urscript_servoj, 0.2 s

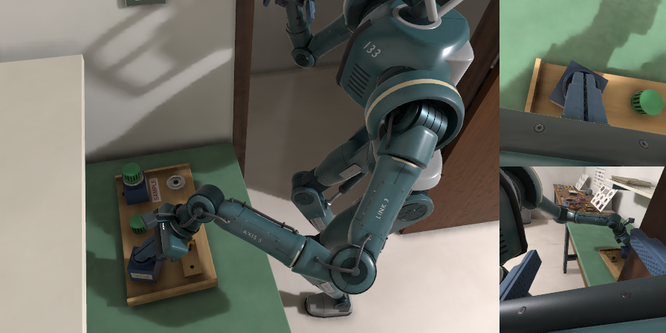R joints 27 22 17 134 -62 90 -37, 291 -131 381, -3 100 -7, 93 5 35, 110. L joints 31 51 -29 96 30 -66 -139, 588 404 90, 67 18 -72, 26 -97 0, 1. Torso joints 385. Base. Camera 378 843 918, -1 -65 -76, -100 -4 5
servoj([0.4643, 0.3922, 0.2904, 2.3473, -1.0861, 1.5693, -0.6527]) # right
rq_move(0) # right
servoj([0.5353, 0.8928, -0.4982, 1.6742, 0.5231, -1.1503, -2.4223]) # left
rq_move(252) # left
set_torso([0.385])
set_base([0.000, 0.000, 0.0000])

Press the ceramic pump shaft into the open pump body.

servoj([0.4656, 0.3936, 0.2916, 2.3478, -1.0842, 1.5688, -0.6511]) # right
servoj([0.5439, 0.8940, -0.4891, 1.6842, 0.5354, -1.1767, -2.4313]) # left
rq_move(255) # left
set_base([0.000, 0.000, 0.0003])
